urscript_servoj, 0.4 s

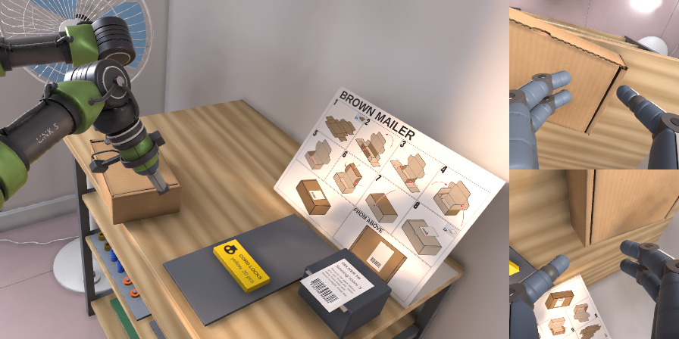R joints -14 -21 119 -28 -88 -41, 431 -181 924, 60 18 -78, 30 85 43, 56, tips 0 -36 145, 12 36 146, -12 36 146. L joints -31 12 84 -37 -105 -78, 493 35 894, 1 -6 -100, 22 97 -5, 50, tips 0 34 145, 12 -33 146, -12 -33 146. Torso joints 738. Base. Camera -99 -666 1433, 74 38 -56, 54 -83 15
servoj([-0.2478, -0.3722, 2.0855, -0.4821, -1.5307, -0.7171]) # right
rq_move(142) # right
set_thumb([0.000, -0.036, 0.145]) # right
set_index([0.012, 0.036, 0.146]) # right
set_middle([-0.012, 0.036, 0.146]) # right
servoj([-0.5497, 0.2132, 1.4683, -0.6380, -1.8319, -1.3575]) # left
rq_move(155) # left
set_thumb([0.000, 0.034, 0.145]) # left
set_index([0.012, -0.033, 0.146]) # left
set_middle([-0.012, -0.033, 0.146]) # left
set_torso([0.738])
set_base([0.000, 0.000, 0.0000])

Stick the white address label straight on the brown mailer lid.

servoj([0.2024, -0.3213, 2.0017, -0.2071, -1.3994, -0.7646]) # right
rq_move(154) # right
set_thumb([0.000, -0.032, 0.145]) # right
set_index([0.012, 0.033, 0.146]) # right
set_middle([-0.012, 0.033, 0.146]) # right
servoj([-0.4575, 0.3417, 1.3020, -0.3318, -1.7291, -1.6638]) # left
rq_move(175) # left
set_thumb([0.000, 0.027, 0.145]) # left
set_index([0.012, -0.029, 0.146]) # left
set_middle([-0.012, -0.027, 0.146]) # left
